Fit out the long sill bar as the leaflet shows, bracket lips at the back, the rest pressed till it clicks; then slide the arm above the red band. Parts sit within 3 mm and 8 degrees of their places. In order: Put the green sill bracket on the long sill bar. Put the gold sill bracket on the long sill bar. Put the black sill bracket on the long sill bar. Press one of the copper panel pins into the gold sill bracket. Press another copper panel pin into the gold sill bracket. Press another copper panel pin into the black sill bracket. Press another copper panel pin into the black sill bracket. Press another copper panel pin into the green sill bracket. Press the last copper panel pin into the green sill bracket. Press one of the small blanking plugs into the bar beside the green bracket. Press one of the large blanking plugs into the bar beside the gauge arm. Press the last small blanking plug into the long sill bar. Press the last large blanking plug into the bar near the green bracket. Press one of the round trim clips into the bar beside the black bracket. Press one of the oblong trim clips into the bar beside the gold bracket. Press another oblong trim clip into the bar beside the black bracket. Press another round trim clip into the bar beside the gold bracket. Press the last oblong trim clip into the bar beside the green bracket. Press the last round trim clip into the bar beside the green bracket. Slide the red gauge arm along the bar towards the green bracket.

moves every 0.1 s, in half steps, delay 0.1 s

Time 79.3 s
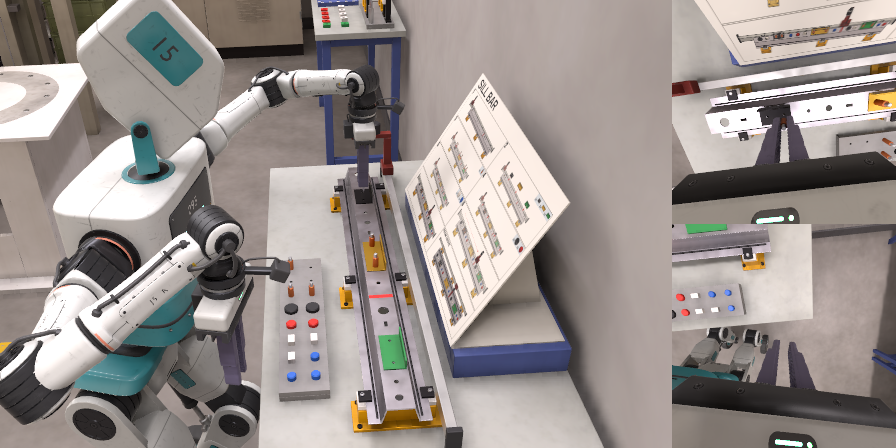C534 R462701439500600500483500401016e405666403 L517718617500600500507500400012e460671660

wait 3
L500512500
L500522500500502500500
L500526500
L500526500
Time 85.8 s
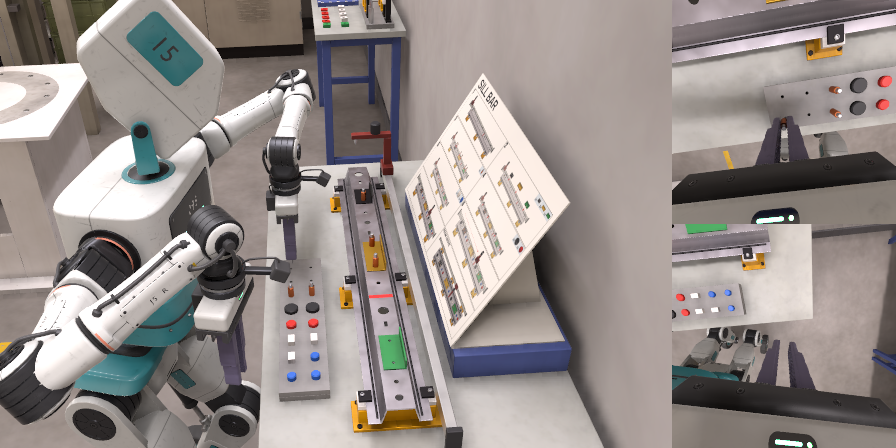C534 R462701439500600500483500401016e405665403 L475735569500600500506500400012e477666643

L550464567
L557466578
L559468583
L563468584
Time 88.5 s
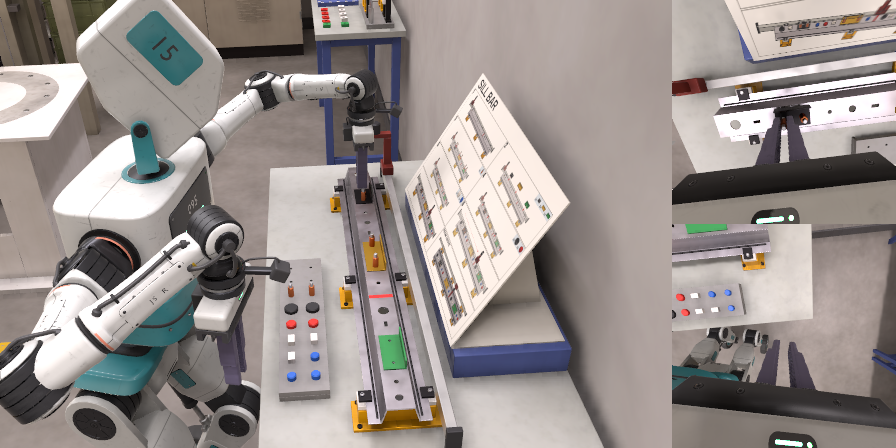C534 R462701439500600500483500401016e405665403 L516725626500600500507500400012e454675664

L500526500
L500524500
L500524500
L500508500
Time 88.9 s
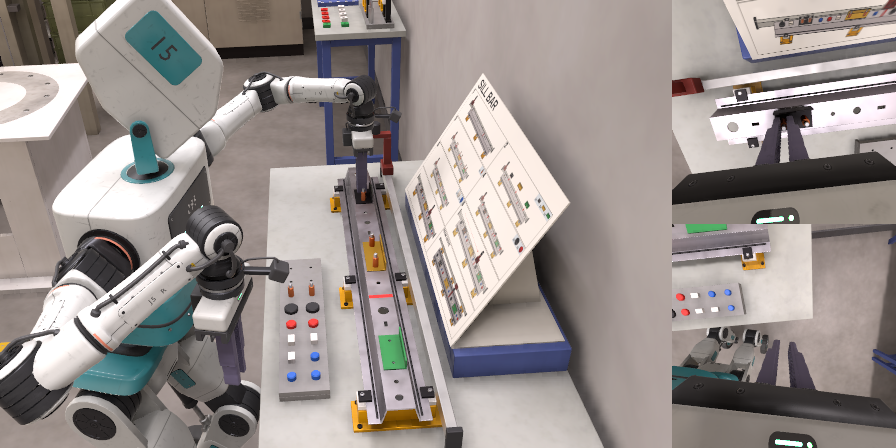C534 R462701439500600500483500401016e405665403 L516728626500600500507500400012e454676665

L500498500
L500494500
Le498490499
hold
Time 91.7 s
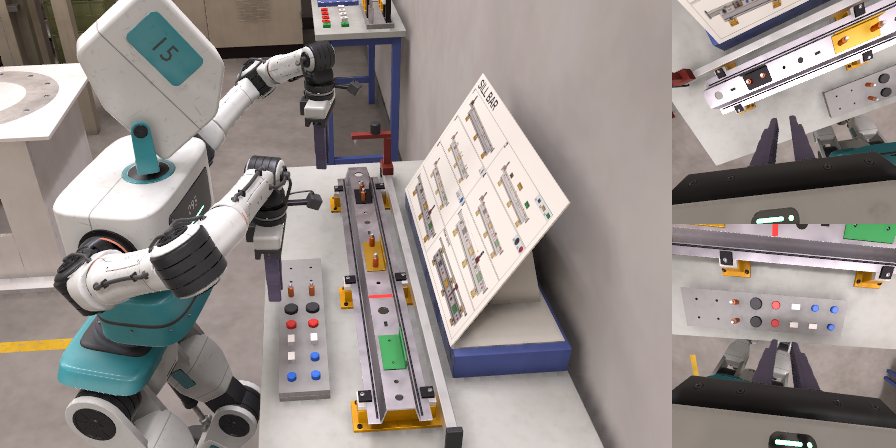C534 R471720513499600499500499400024e452645439 L493701611500600500483500401022e451666664

R515528602503492499500e543500592
R514528593503494499500
R514528580503496499500
R512526561503496499500
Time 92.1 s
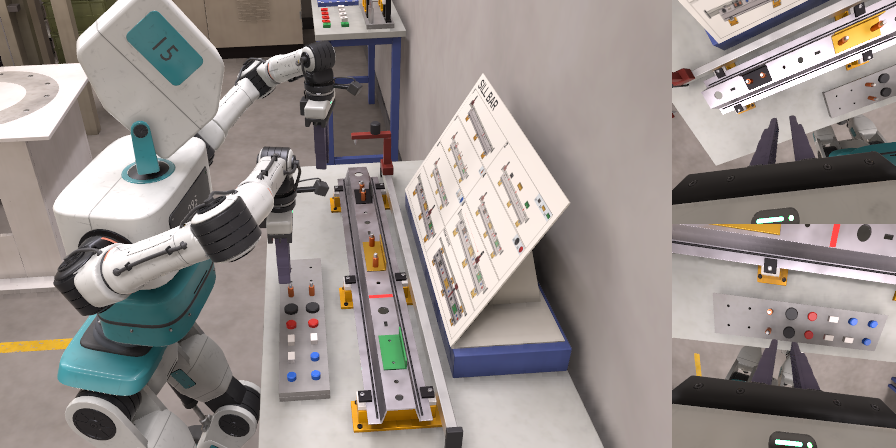C534 R474726535499600499504499400024e462646460 L493701611500600500483500401022e451666664

R508524540
R504520520501498498500
R502514507
R502506501
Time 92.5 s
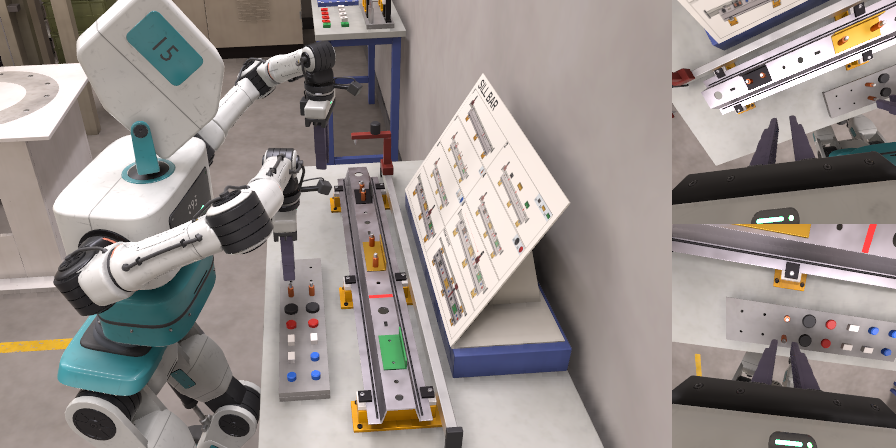C534 R475731542500600499507499400024e466649469 L493701611500600500483500401022e451666664

hold
hold
hold
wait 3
R500510500
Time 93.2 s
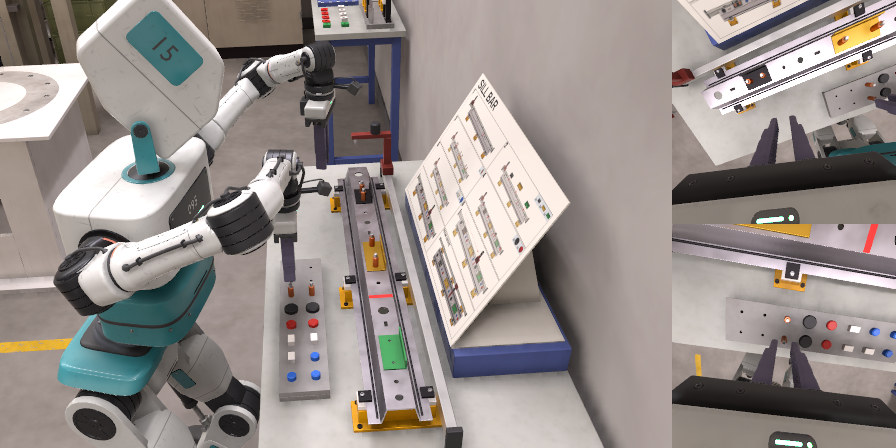C534 R475731542500600500507500400024e466649469 L493701611500600500483500401022e451666664

R500522500
R498536499
R498544499e506512502
R500542500
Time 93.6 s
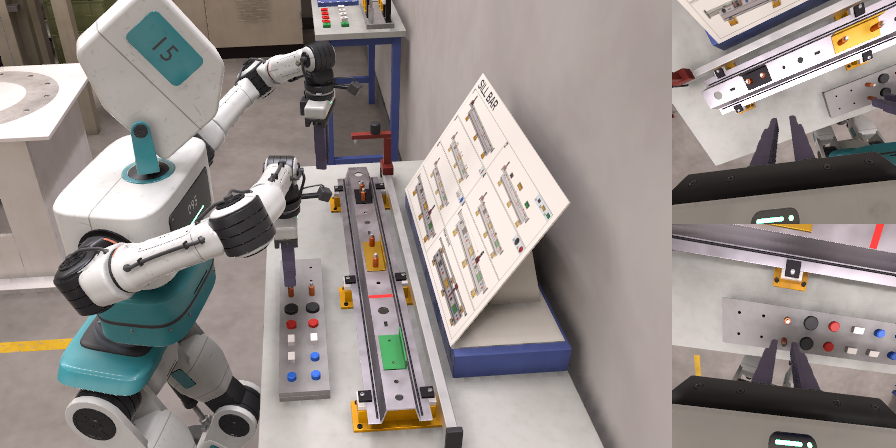C534 R475736542500600500506500400024e467652470 L493701611500600500483500401022e451666664

R502532501
R500522500
R500512500
R500504500
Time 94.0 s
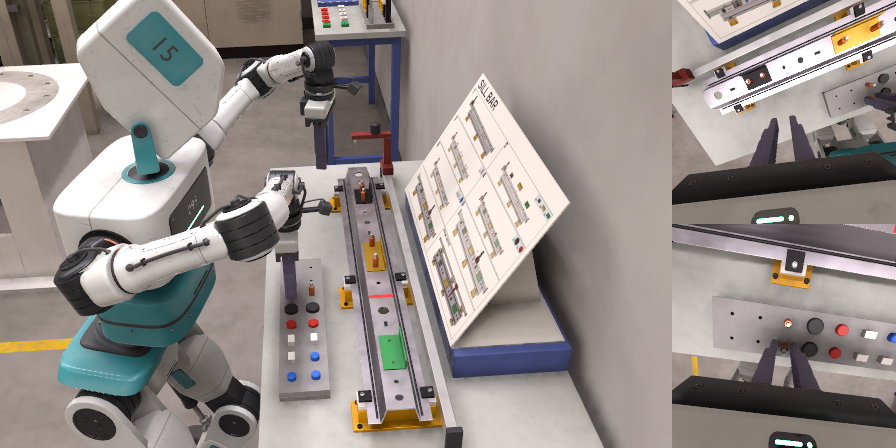C534 R475744542500600500507500400024e468654471 L493701611500600500483500401022e451666664

hold
hold
R500500500502500501476
hold
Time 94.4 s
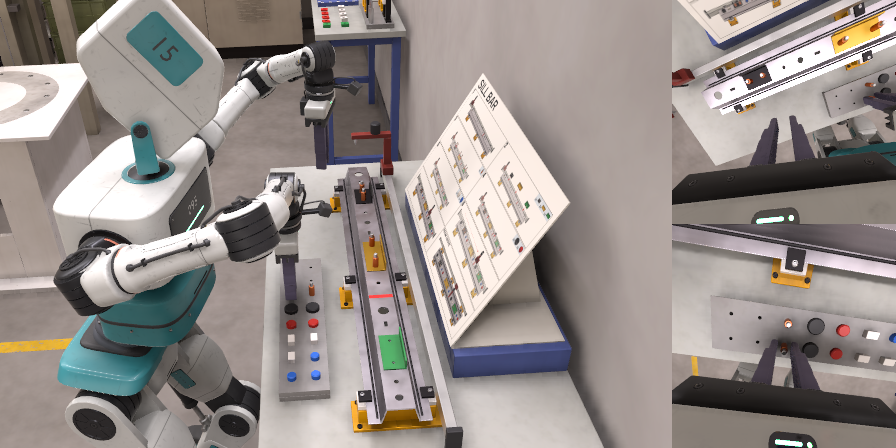C534 R475744542500600500507500400024e468655471 L493701611500600500483500401022e451666664

hold
hold
hold
hold
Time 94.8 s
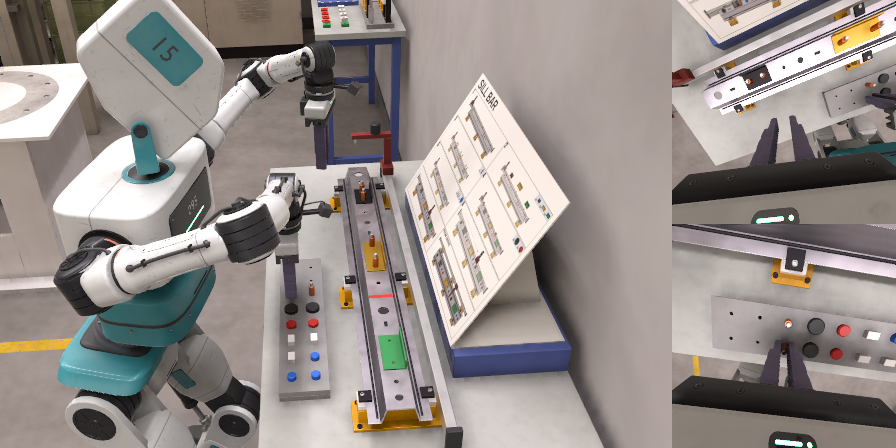C534 R475744542500600501507501400012e468655470 L493701611500600500483500401022e451666664

hold
R500496500
R500492500
R500486500
R501476498
R506462494
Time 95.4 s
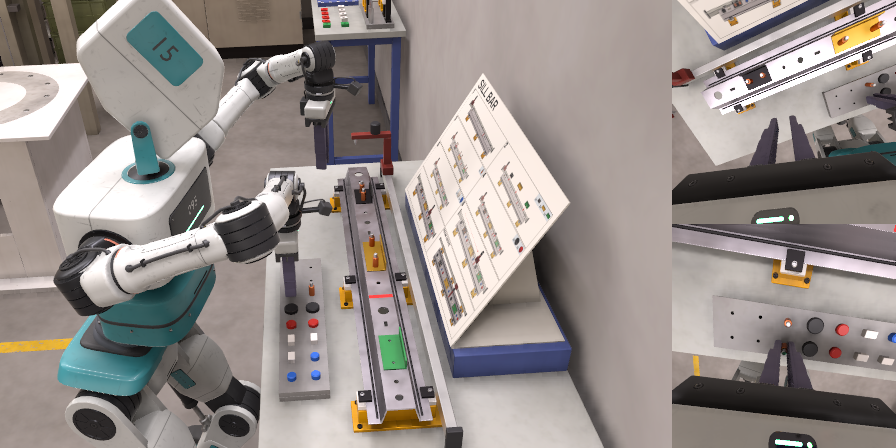C534 R475742542500600500507500400012e468654470 L493701611500600500483500401022e451666664

R516454484
R533456464
R550462445e485488455
R562464432
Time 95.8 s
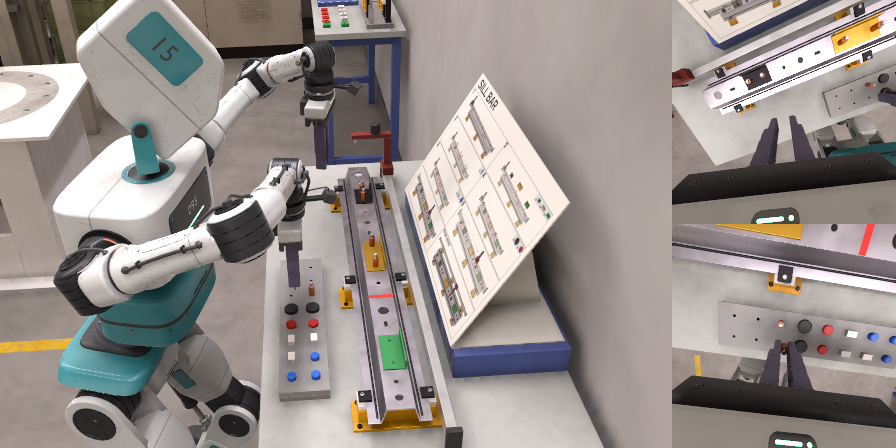C534 R479733538500600501507501400012e466651465 L493701611500600500483500401022e451666664

R569466426
R570468422
R572470423
R572472423
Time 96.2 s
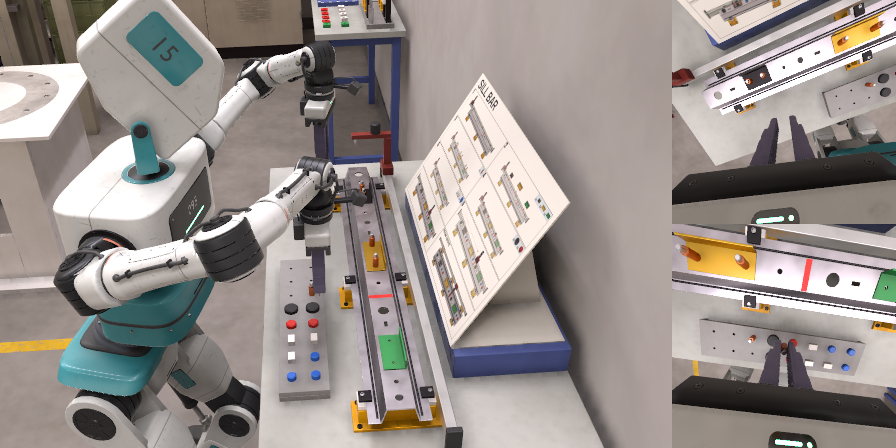C534 R494725522499600501507501400012e463652453 L493701611500600500483500401022e451666664

R572474421e489500475
R572474421
R572476423
R568482428499500497500
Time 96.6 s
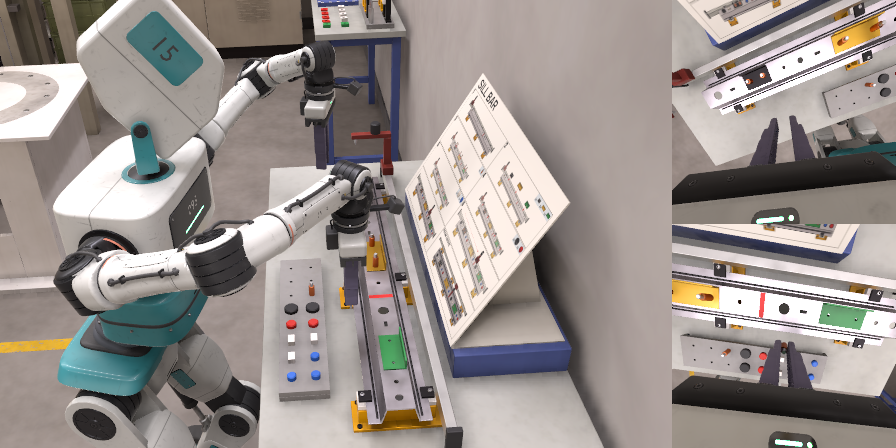C534 R510719504499600501507501400012e461653447 L493701611500600500483500401022e451666664

R562486434
R547494448
R533504464
R519508481
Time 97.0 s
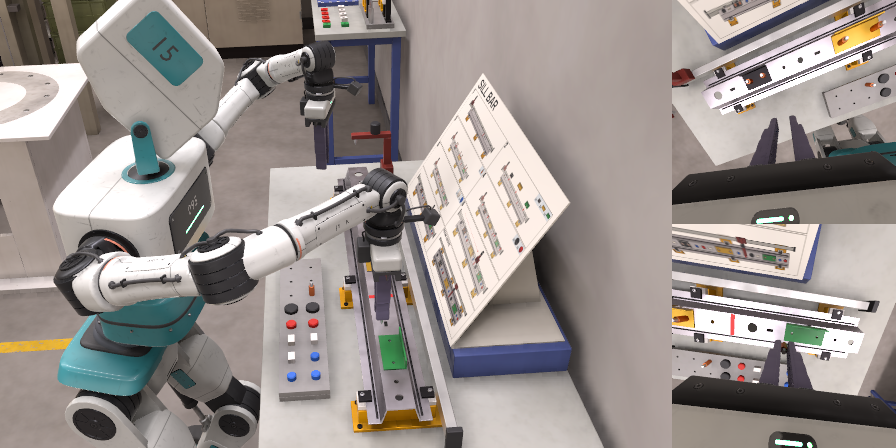C534 R523716490499600501507501400012e462656447 L493701611500600500483500401022e451666664

R508510494
hold
hold
hold
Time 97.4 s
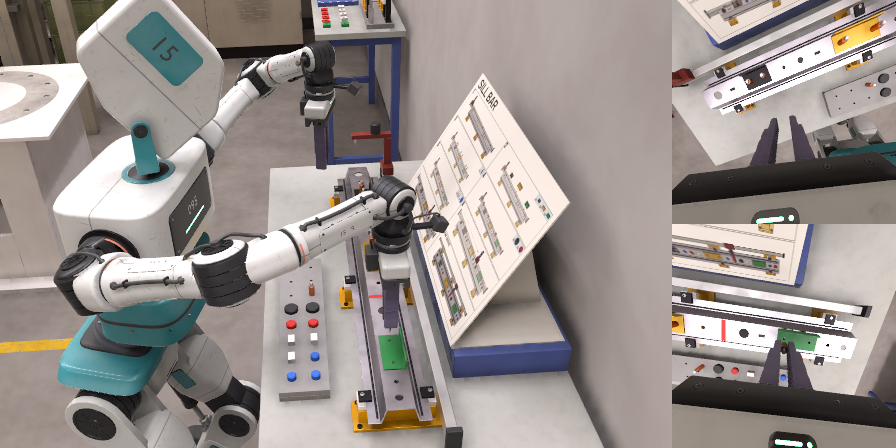C534 R526718488500600500507500400012e463657447 L493701611500600500483500401022e451666664

hold
hold
R500512500e500498500
R500524500
R500526500
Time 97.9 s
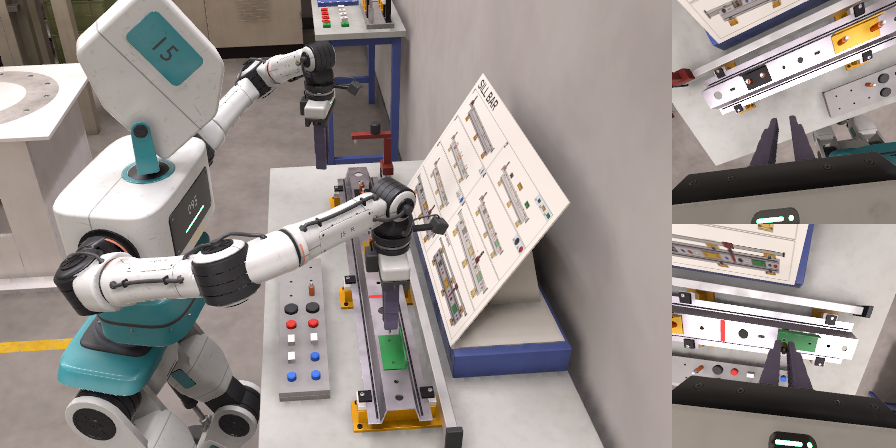C534 R526720488500600500507500400012e463657447 L493701611500600500483500401022e451666664

R500524500500502500500
R500520500
R500516500
R502510501
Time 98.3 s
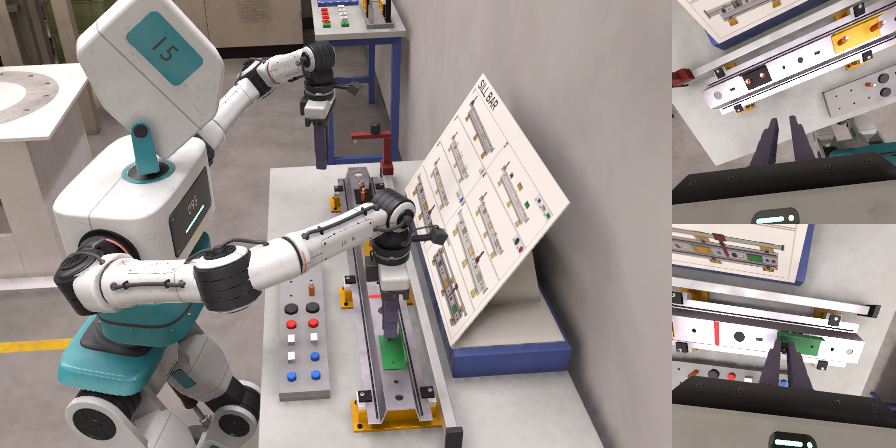C534 R526725488500600500506500400012e463659446 L493701611500600500483500401022e451666664

hold
hold
R502508501
R502514501
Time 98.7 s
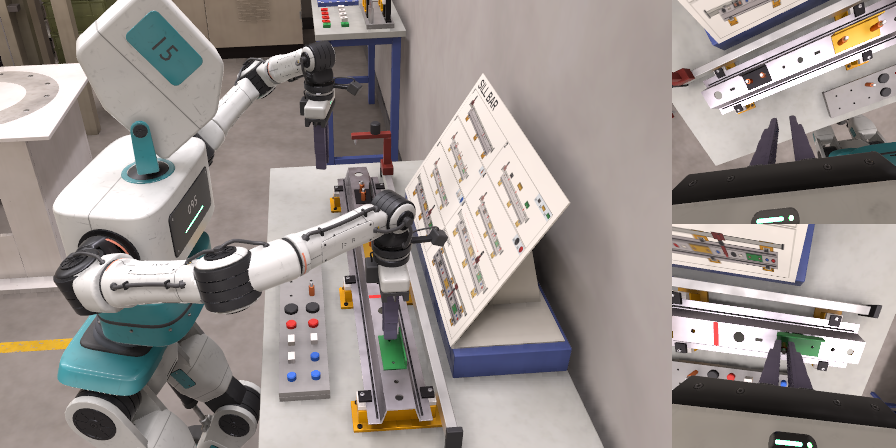C534 R526725488500600500506500400012e463659446 L493701611500600500483500401022e451666664

R502518501
R502524501
R502528501
R502526501
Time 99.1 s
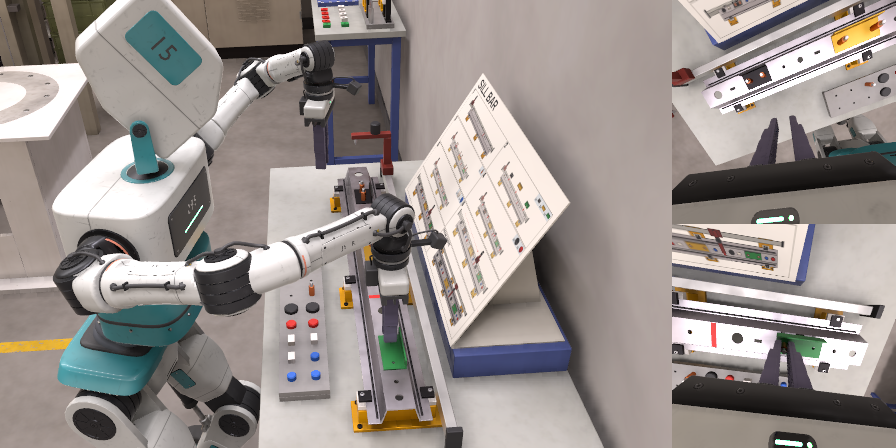C534 R526727488500600500506500400012e463660446 L492701611500600500483500401022e451666664

R502512501
R502502501
R502498501
hold
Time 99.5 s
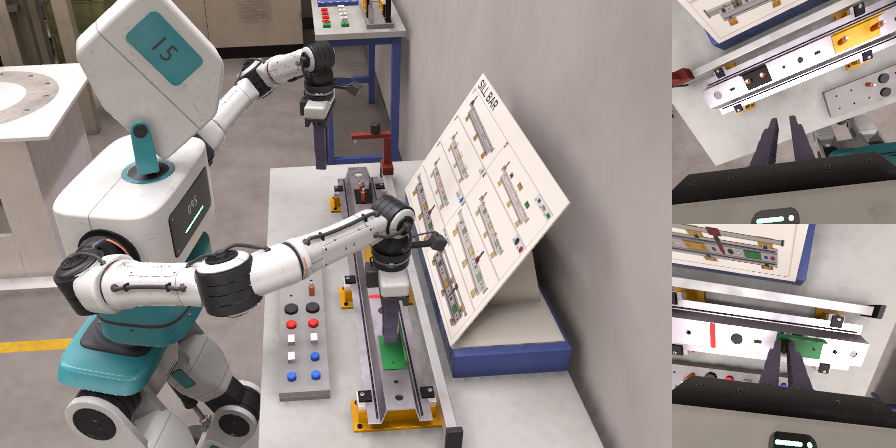C534 R526728488500600500506500400012e463661446 L493701611500600500483500401022e451666664

hold
R502486501
R502472501
R499454502e495474509
R499446502
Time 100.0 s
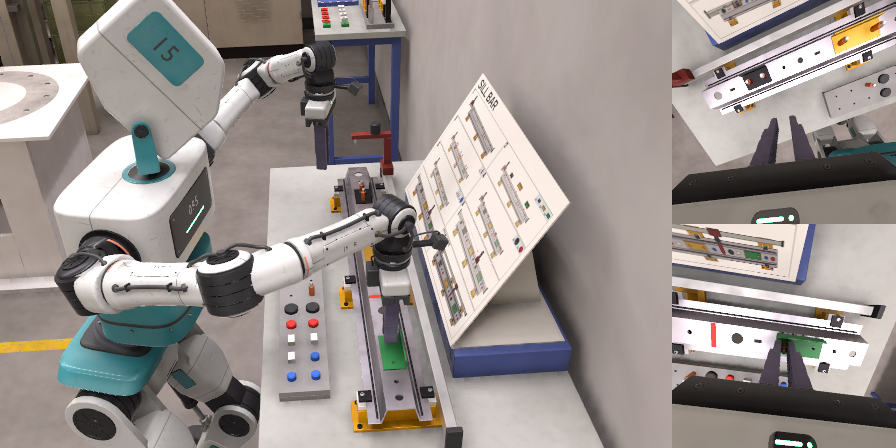C534 R526726487499600500506500400012e463660446 L493701611500600500483500401022e451666664

R500468500
R501488498
R500496500
hold
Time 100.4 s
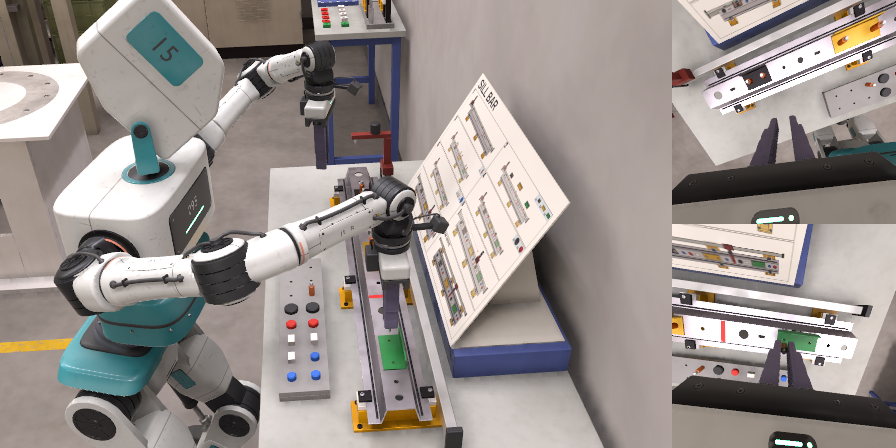C534 R526718488500600500506500400012e462656447 L493701611500600500483500401022e451666664

hold
hold
hold
R500510500
R500520500
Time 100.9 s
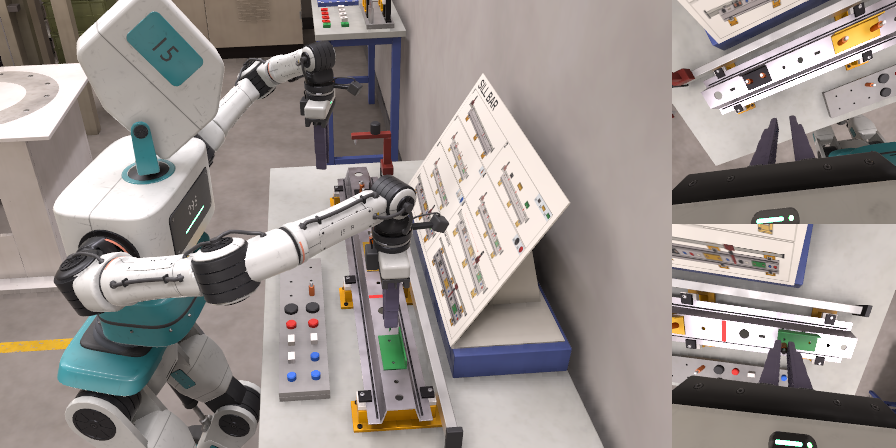C534 R526718488500600500506500400012e462656447 L493701611500600500483500401022e451666664

R501524498
R501522498
R500514500
R500508500
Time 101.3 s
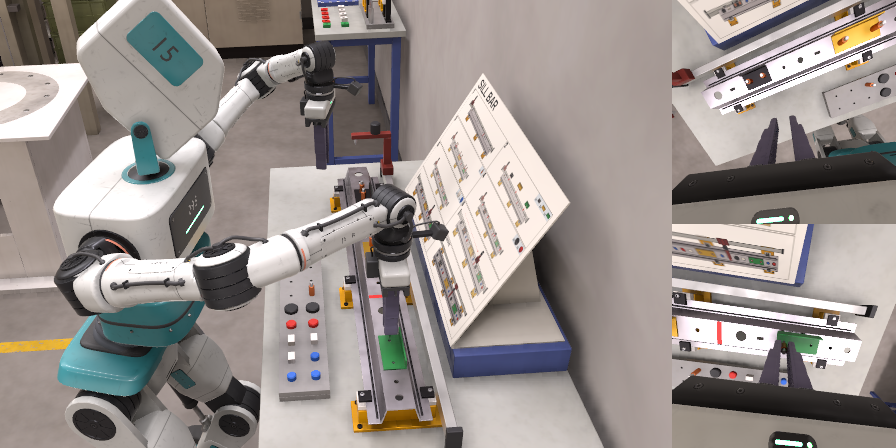C534 R526723487500600500506500400012e463659447 L493701611500600500483500401022e451666664

hold
R500502500
hold
hold
R502500501497498501500
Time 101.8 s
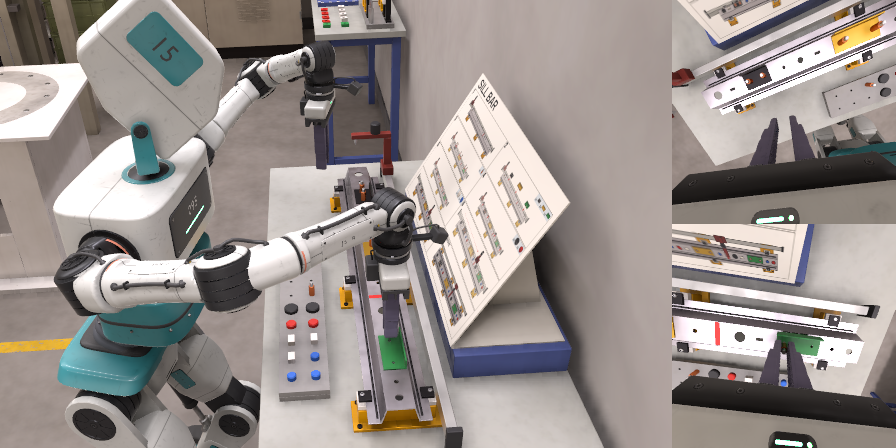C534 R526724488500600500506500400012e463659446 L493701611500600500483500401022e451666664

R502502501
R500510500
R498514499
R500510500
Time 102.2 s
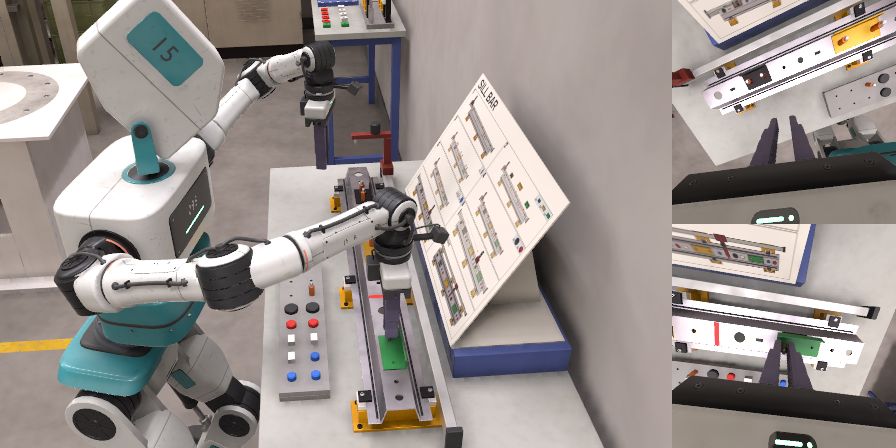C534 R526725488499600499507499400012e464659447 L493701611500600500483500401022e451666664

hold
hold
hold
R500512500
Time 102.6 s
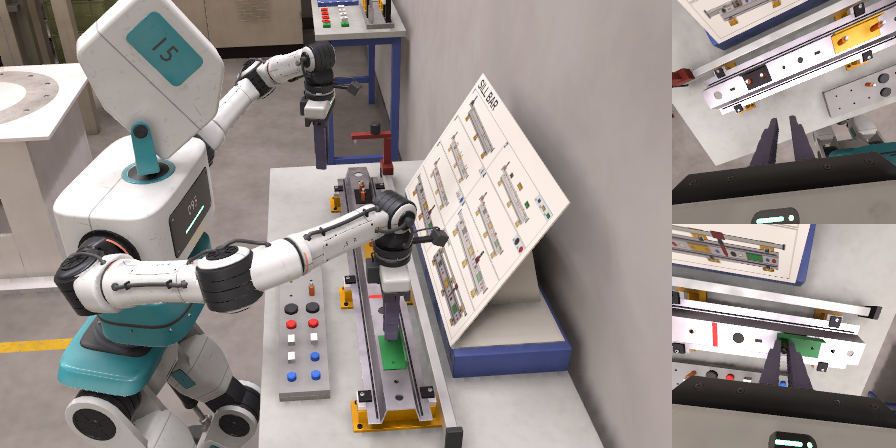C534 R526726488500600499507499400012e464660447 L493701611500600500483500401022e451666664

R500518500
R500516500
hold
hold
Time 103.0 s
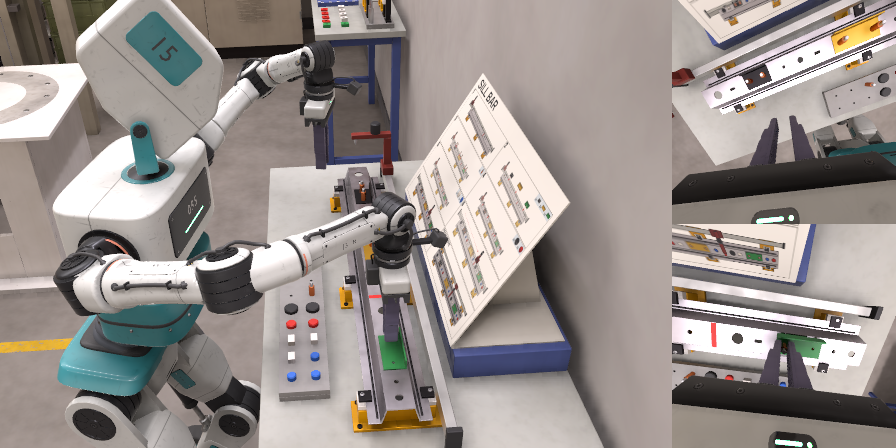C534 R526727488500600499507499400012e464660447 L493701611500600500483500401022e451666664

R500512500500500500511
hold
hold
hold
R497494501
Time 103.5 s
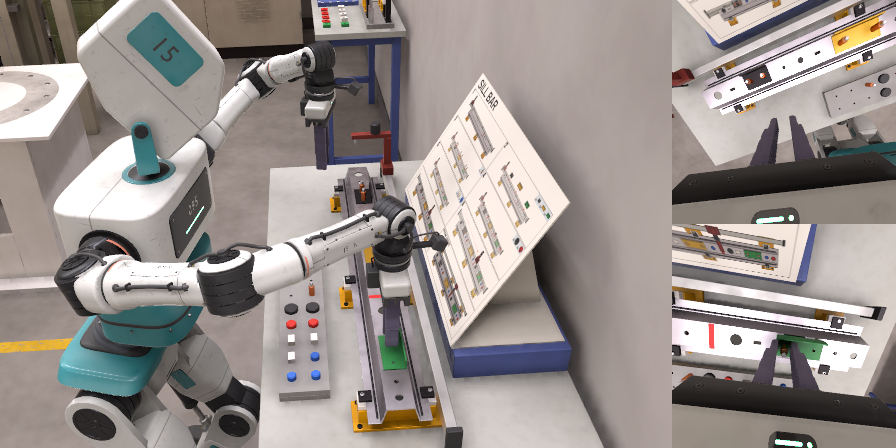C534 R526728488500600499507499400023e464661446 L493701611500600500483500401022e451667664

R496488501
R498486499502500501500
hold
R500498500
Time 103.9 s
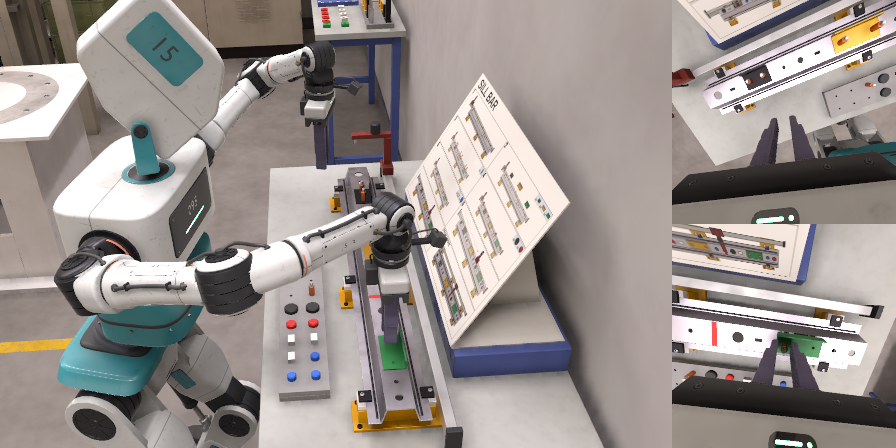C534 R526726488500600500507500400023e463660446 L493701611500600500483500401022e451666664

hold
hold
R500500500500500500477
hold
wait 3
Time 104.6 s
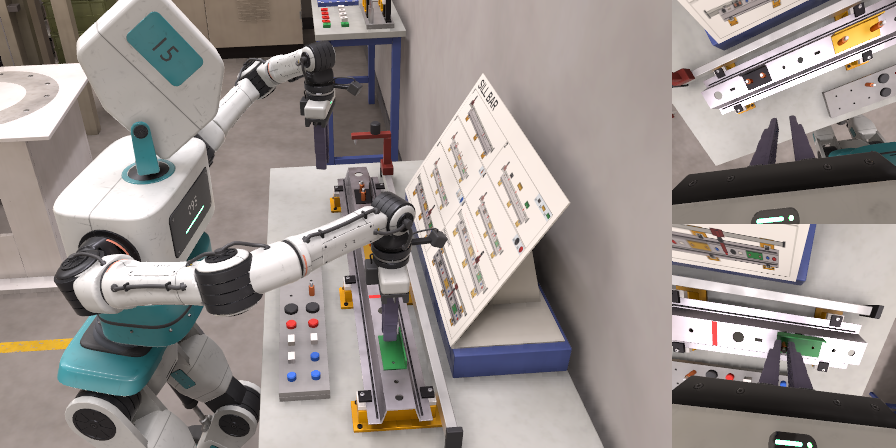C534 R526726488500600500507500400012e463660446 L493701611500600500483500401022e451666664

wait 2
R500502500
R500508500
R500514500
R500522500e501504498
R500528500e501504498
R500528500
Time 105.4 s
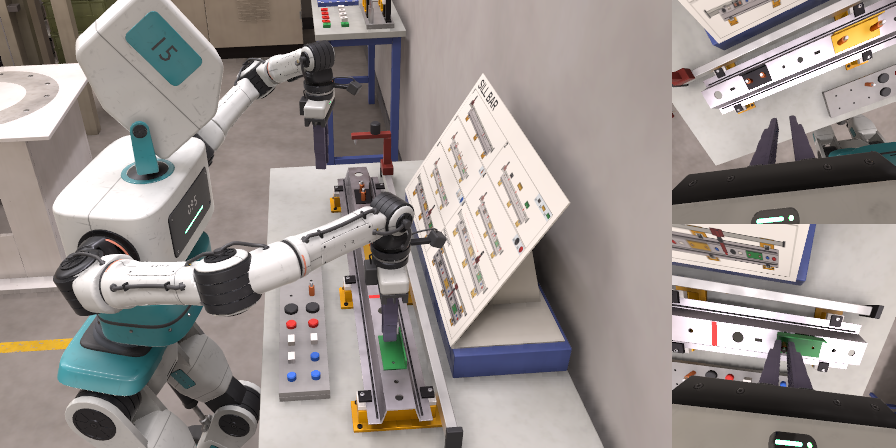C534 R526727488500600500507500400012e463660446 L492701611500600500483500401022e451666664

R500528500
hold
hold
hold
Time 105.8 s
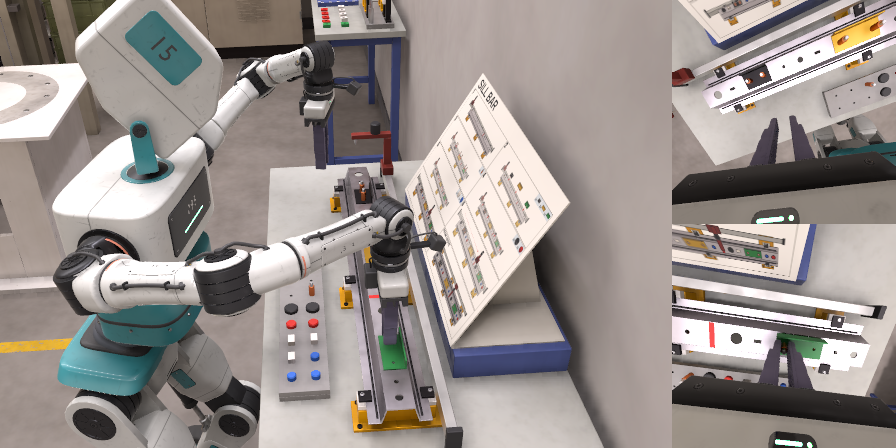C534 R526728488501600500507500400012e463660446 L492701611500600500483500401022e451666664

R500508500
R500498500
R500496500
hold
hold
